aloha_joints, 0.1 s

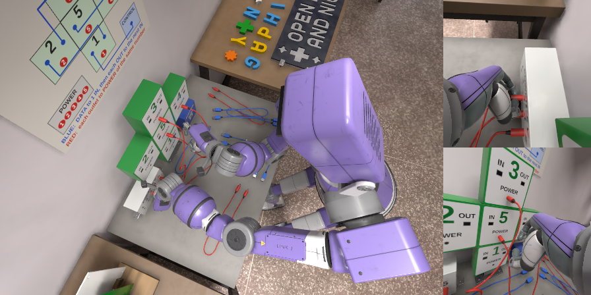R joints 32 2 -19 135 -64 -107 63, 427 -266 229, 44 -31 -84, 13 -90 40, 12, tips 17 28 106, 18 66 108, 6 44 74, -10 40 66. L joints 86 -13 -81 38 42 -65 145, 603 -148 31, 25 -60 -76, -27 -79 54, 0, tips 12 -36 106, 19 -56 108, 7 -45 63, -10 -43 56. Torso joints 441. Base. Camera 384 115 1094, -7 -35 -93, -98 22 -1
[1.500, -0.231, -1.412, 0.672, 0.726, -1.138, 2.527, 0.00, 0.012, -0.036, 0.106, 0.019, -0.056, 0.108, 0.007, -0.045, 0.063, -0.010, -0.043, 0.056, 0.560, 0.027, -0.325, 2.357, -1.108, -1.859, 1.107, 0.13, 0.017, 0.028, 0.106, 0.018, 0.066, 0.108, 0.006, 0.044, 0.074, -0.010, 0.040, 0.066, 0.441, 0.000, 0.000, 0.000]

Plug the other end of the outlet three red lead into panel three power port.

[1.488, -0.180, -1.423, 0.767, 0.703, -1.135, 2.547, 0.00, 0.020, -0.055, 0.092, 0.023, -0.036, 0.094, 0.007, -0.045, 0.062, -0.010, -0.043, 0.056, 0.559, 0.028, -0.325, 2.359, -1.109, -1.859, 1.106, 0.13, 0.017, 0.028, 0.106, 0.017, 0.067, 0.108, 0.006, 0.044, 0.074, -0.010, 0.040, 0.065, 0.441, 0.000, 0.000, 0.000]
